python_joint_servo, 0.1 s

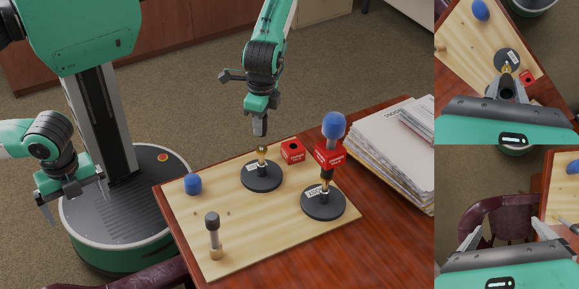R joints 83 39 -72 89 -96 103 -131, 651 -225 247, 0 0 -100, 0 100 0, 110. L joints 105 46 -111 97 99 -79 83, 614 262 204, 0 0 -100, -57 82 0, 31. Torso joints 610. Camera 1372 -248 1036, -64 32 -70, 50 86 -6
right.servo_j([1.449, 0.674, -1.265, 1.555, -1.677, 1.790, -2.288])
right.gripper.move(0.110)
left.servo_j([1.837, 0.798, -1.931, 1.698, 1.735, -1.378, 1.456])
left.gripper.move(0.031)
torso.move(0.610)

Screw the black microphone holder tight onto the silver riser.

left.servo_j([1.828, 0.797, -1.932, 1.697, 1.729, -1.371, 1.457])
left.gripper.move(0.000)
